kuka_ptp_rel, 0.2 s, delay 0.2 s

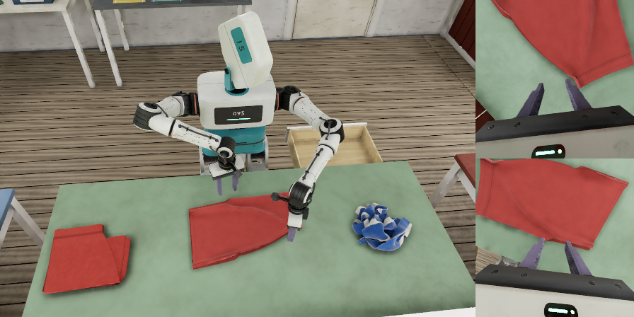R joints 125 23 -115 108 118 -72 58, 393 -72 944, 0 0 -100, 27 -96 0, 54. L joints 104 22 -111 65 107 -81 -68, 585 166 892, 2 1 -100, -95 31 -1, 57. Torso joints 303. Base. Camera 1251 -136 2125, -65 8 -75, 11 99 1

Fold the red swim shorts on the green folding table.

R: PTP_REL {A1 -0.21, A2 -1.09, A3 -0.08, A4 -0.08, A5 0.20, A6 0.66, A7 2.96}
L: PTP_REL {A1 0.23, A2 -2.24, A3 1.50, A4 -1.05, A5 -0.69, A6 -1.00, A7 -6.02}
